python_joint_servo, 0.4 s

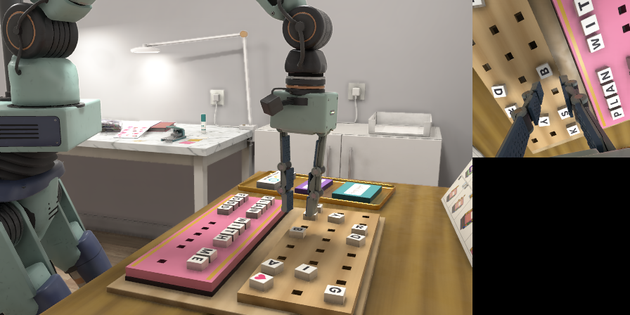R joints 24 46 -2 91 2 44 -84, 520 -230 78, -2 1 -100, -84 54 2, 31. Torso joints 390. Base. Camera 385 -993 307, 4 98 -20, 100 -4 0
arm.servo_j([0.417, 0.803, -0.028, 1.588, 0.027, 0.771, -1.463])
arm.gripper.move(0.031)
torso.move(0.390)
base.move(0.000, 0.000, 0.000)

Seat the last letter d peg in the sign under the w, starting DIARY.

arm.servo_j([0.440, 1.025, -0.042, 1.164, 0.045, 0.957, -1.402])
